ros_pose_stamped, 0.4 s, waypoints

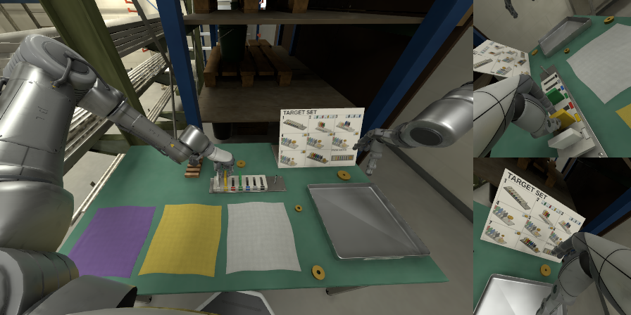R 594 -345 253, 0 0 -100, 99 -14 0, 104, tips 9 -10 133, 25 112 135, 7 113 135, -11 113 131. L 576 144 83, 1 1 -100, -25 97 1, 0, tips 17 -40 134, 18 -60 135, 7 -49 68, -11 -46 60. Base. Head 10 44. Camera 137 13 636, 71 13 -70, 18 -98 0
right_pose: {position: {x: 0.5936, y: -0.3448, z: 0.2530}, orientation: {x: -0.753, y: -0.658, z: 0.000, w: 0.000}}
right_gripper: {position: 0.1037}
right_thumb: {thumb_x: 0.0088, thumb_y: -0.0100, thumb_z: 0.1331}
right_index: {index_x: 0.0249, index_y: 0.1122, index_z: 0.1349}
right_middle: {middle_x: 0.0065, middle_y: 0.1127, middle_z: 0.1353}
right_ring: {ring_x: -0.0114, ring_y: 0.1131, ring_z: 0.1313}
left_pose: {position: {x: 0.5761, y: 0.1440, z: 0.0834}, orientation: {x: -0.127, y: 0.992, z: 0.004, w: 0.007}}
left_gripper: {position: 0.0000}
left_thumb: {thumb_x: 0.0168, thumb_y: -0.0399, thumb_z: 0.1339}
left_index: {index_x: 0.0179, index_y: -0.0604, index_z: 0.1351}
left_middle: {middle_x: 0.0073, middle_y: -0.0489, middle_z: 0.0679}
left_ring: {ring_x: -0.0107, ring_y: -0.0463, ring_z: 0.0599}
base: {forward: 0.0000, left: 0.0000, turn_left: 0.000}
head: {pan: 0.176, tilt: 0.768}

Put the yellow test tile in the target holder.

right_pose: {position: {x: 0.5936, y: -0.3447, z: 0.2530}, orientation: {x: -0.753, y: -0.658, z: 0.000, w: 0.000}}
left_pose: {position: {x: 0.5764, y: 0.1434, z: 0.0761}, orientation: {x: -0.126, y: 0.992, z: 0.004, w: 0.008}}
left_thumb: {thumb_x: 0.0168, thumb_y: -0.0556, thumb_z: 0.1287}
left_index: {index_x: 0.0205, index_y: -0.0445, index_z: 0.1284}
left_ring: {ring_x: -0.0107, ring_y: -0.0454, ring_z: 0.0605}
base: {forward: 0.0001, left: 0.0000, turn_left: 0.000}
head: {pan: 0.176, tilt: 0.771}
